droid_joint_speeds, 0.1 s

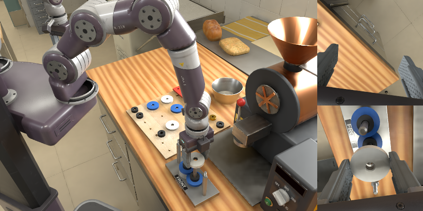R joints 79 44 21 101 0 14 46, 130 -548 146, 0 1 -100, 81 -58 -1, 57. L joints -18 4 26 119 0 31 18, 335 100 316, 0 0 -100, 0 100 0, 94. Torso joints 935. Base. Camera -425 -744 847, 68 38 -63, 44 -89 -7

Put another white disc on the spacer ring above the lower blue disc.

[-0.01, 0.19, 0.03, -0.13, 0.00, -0.09, 0.01, 0.50, -0.01, 0.01, 0.00, -0.01, 0.00, 0.00, 0.01, 0.00, 0.000, 0.000, 0.000, 0.00]
